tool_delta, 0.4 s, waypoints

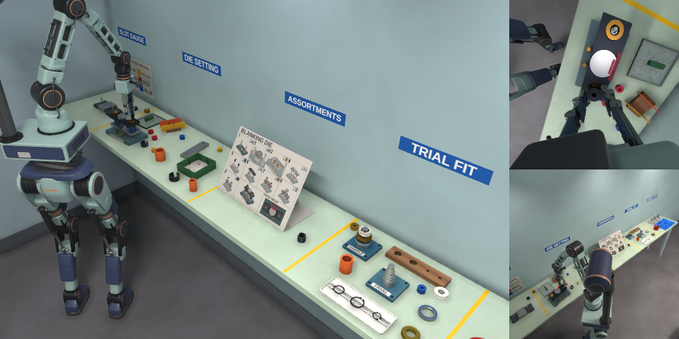R -610 943 2006, 0 100 0, 16 0 99, 33. Base. Camera 1089, 0 53 85, 100 0 0

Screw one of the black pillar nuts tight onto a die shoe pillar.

R499501500500500601468 B500500500
